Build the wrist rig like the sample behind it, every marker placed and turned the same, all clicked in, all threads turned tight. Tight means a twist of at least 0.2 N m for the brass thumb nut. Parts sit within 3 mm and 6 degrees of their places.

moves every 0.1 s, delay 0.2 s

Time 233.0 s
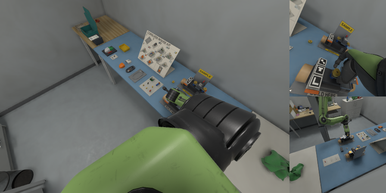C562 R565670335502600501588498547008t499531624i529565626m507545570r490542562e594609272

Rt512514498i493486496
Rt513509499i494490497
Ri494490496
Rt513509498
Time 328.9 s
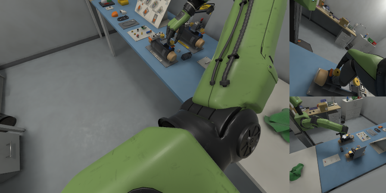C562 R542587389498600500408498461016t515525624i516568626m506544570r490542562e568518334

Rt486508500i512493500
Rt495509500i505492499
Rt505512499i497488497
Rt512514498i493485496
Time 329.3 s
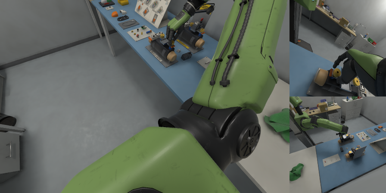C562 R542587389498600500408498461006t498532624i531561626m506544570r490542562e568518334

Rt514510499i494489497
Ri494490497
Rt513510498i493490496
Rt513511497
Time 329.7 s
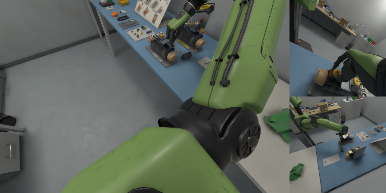C562 R542587389498600500408498461003t502534624i528558626m506544570r490542562e568518334

Rt514512496i494489495
Rt515513496i494488495
Rt515514495i494488494
Ri495486495
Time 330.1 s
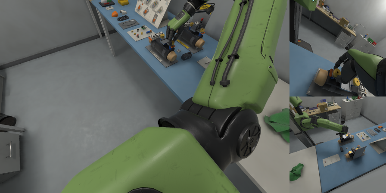C562 R542587389498600500408498461007t505531624i524561626m506544570r490542562e568518334

Rt512517494i498485495
Rt504501499i498501500
Rt502498500i499503500
Rt501496500i499505500
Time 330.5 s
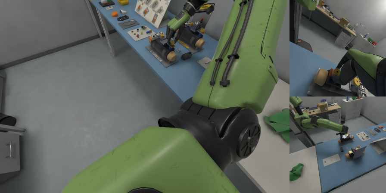C562 R542587389498600500408498461011t515528624i515564626m506544570r490542562e568518334

Rt499498500i502503500
Rt492500500i508501500
Rt485504500i513496500
Rt485507500i514493500
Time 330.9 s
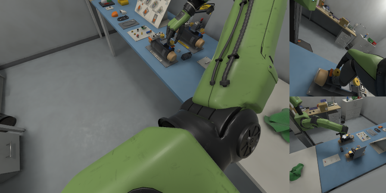C562 R542587389498600500408498461016t515525624i516568626m506545570r490542562e568518334

Rt491509499i508492499
Rt501511499i500490498
Rt509513499i493487497
Rt512514498i492486496
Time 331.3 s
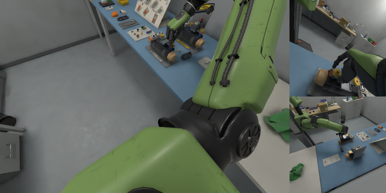C562 R542587389498600500408498461005t499533624i531561625m506544570r490542562e568518334

Rt513509499i494491497
Rt513509498
Rt514510498i495491496
Rt513511497i494490495
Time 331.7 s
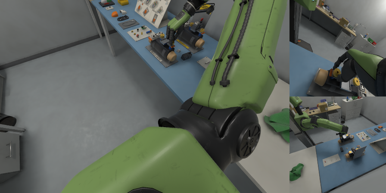C562 R542587389498600500408498461002t502534624i527558626m506544570r490542562e568518334

Rt513513496i494489495
Rt513514495i494488495
Rt513515494
Ri497486495
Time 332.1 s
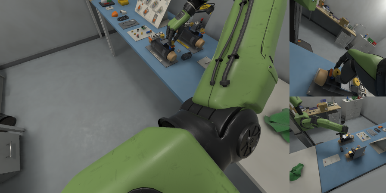C562 R542587389498600500408498461008t509530624i520562626m506544570r490542562e568518334

hold
Rt503499500i499503500
Rt501496500i499506500
Ri500505500
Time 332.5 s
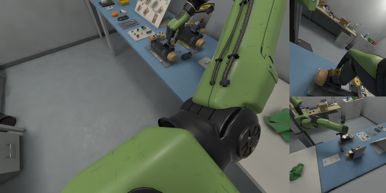C562 R542587389498600500408498461010t515528624i515563625m506544570r490542562e568518334

Rt495498500i505503500
Rt487502500i511498500
R500500500t484506500i514494500
Rt488509500i511492500
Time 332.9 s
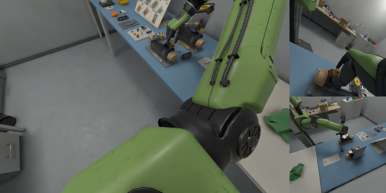C562 R542587389498600500408498461016t510525624i521568626m506544570r490542562e568518334

Rt497510499i503491499
Rt507512499i496488498
Rt511514498i492486496
Rt513510499i494490497
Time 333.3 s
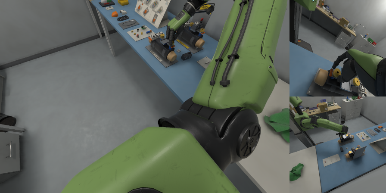C562 R542587389498600500408498461002t499534624i530559625m506544570r490542562e568518334

Rt513509499
Rt514510498i495490496
Rt514511497i494490495
Rt514512496i493490495
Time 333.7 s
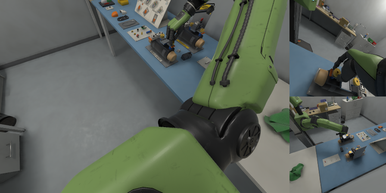C562 R542587389498600500408498461003t503533624i527558626m506544570r490542562e568518334

Rt514513496i494489495
Rt514514495i495487495
Rt512516495i496486495
Rt511517494
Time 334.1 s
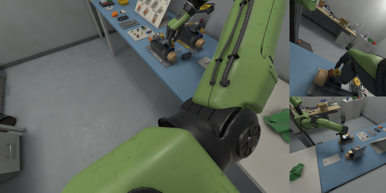C562 R542587389498600500408498461009t508530624i521562626m506544570r490542562e568518334

Rt505500499i498501500
Rt503498499i499504500
Rt502497500i499505500
Rt497498500i502503500
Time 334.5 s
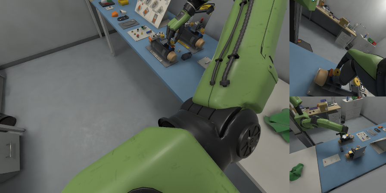C562 R542587389498600500408498461013t516527624i515566626m506545570r490542562e568518334

Rt490500500i509500500
Rt485504500i514496500
Rt486507500i514493500
Rt493509500i507492499
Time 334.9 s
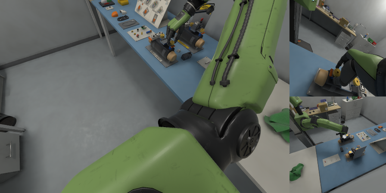C562 R542587389498600500408498461015t509526624i521568626m506545570r490542562e568518334

Rt503511499i498489498
Rt510514498i492486496
Rt512514498i493486496
Rt513510499i494490497
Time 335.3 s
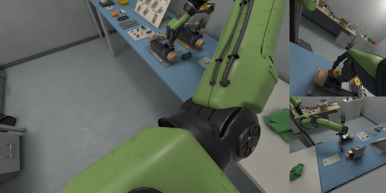C562 R542587389498600500408498461002t500534624i529558625m506544570r490542562e568518334

Rt513510498i494490496
Rt514511497
Rt514512496i494489495
Rt514513496i494489495
Rt514514495i494488494
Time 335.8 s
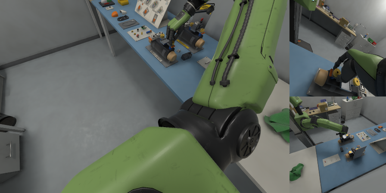C562 R542587389498600500408498461005t504532624i526560626m506544570r490542562e568518334

Rt514516495i495487495
hold
hold
Rt502499499i498502500
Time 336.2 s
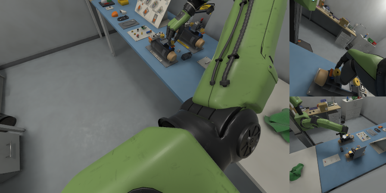C562 R542587389498600500408498461011t512528624i517564626m506544570r490542562e568518334

Rt501496499i498505500
Rt499497500i500504500
Rt493499500i506502500
Rt487503500i513498500
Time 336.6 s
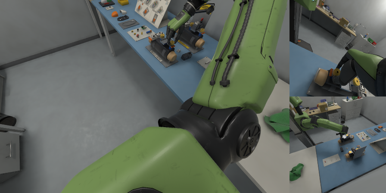C562 R542587389498600500408498461014t515526624i515566626m506545570r490542562e568518334

Rt485507500i515494500
Rt490508500i510492500
Rt499510500i501490499
Rt508513499i494487497
